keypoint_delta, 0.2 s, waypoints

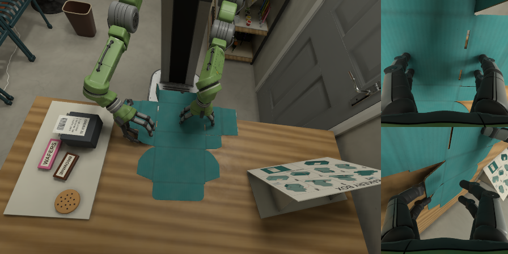R -88 768 329, 66 64 -39, 73 -66 15, 60, tips 18 -38 147, 18 38 147, -18 38 147, -18 -38 147. L 140 802 432, 0 100 -1, 100 0 -1, 126, tips 19 74 146, 18 -75 146, -18 -75 146, -18 75 146. Base. Camera 1637, 12 89 44, 99 -13 0

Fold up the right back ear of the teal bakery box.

R505490500503497501497503499t500500500i500500500m500500500r500500500 L500506501501499504501500501t500499500i500501501m500501501r500498500 B500500500
